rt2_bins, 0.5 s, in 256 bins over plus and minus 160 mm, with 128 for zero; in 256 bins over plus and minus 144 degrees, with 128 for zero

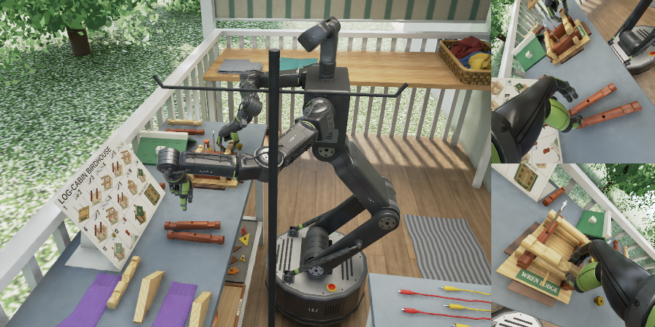R 403 106 102, -2 0 -100, 100 -1 -2, 18, tips 16 33 123, 23 66 125, 6 65 124, -10 43 56, -22 42 51. L 461 523 131, -3 15 -99, -14 98 16, 37, tips 15 -21 124, 24 -73 125, 6 -73 125, -10 -40 66, -21 -39 60. Base. Camera 60 1535 942, 16 -83 -53, -98 -17 -3

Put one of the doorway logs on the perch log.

0 129 133 130 128 127 129 247 128 128 128 128 128 128 128 128 128 128 128 128 128 128 128 128 128 128 128 128 128 157 128 128 128 128 128 128 128 128 128 128 128 128 128 128 128 128 128 128
